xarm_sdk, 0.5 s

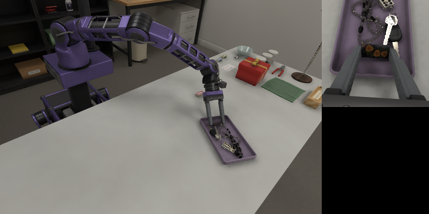R 665 339 773, 62 -32 -72, -47 -88 0, 48. Camera 950 -297 1370, -55 54 -64, 66 75 6
arm.set_servo_cartesian([665.3, 339.3, 772.9, -179.8, -44.3, -28.0])
arm.set_gripper_position(513)

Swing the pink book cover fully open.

arm.set_servo_cartesian([664.8, 339.5, 777.4, -179.8, -44.3, -28.0])
arm.set_gripper_position(640)
